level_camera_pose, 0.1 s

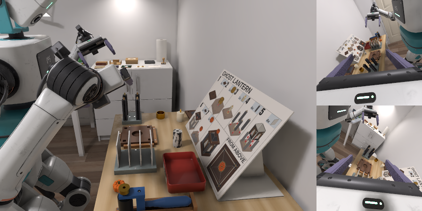R -146 202 564, -3 40 92, 89 -41 21, 128. L -277 185 999, 49 30 -82, -85 37 -37, 128. Camera 469, 0 40 92, 100 0 0
R463550391497540592589459521128 L431546500549530418415537463128

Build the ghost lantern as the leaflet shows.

L431546500549530418415537463088
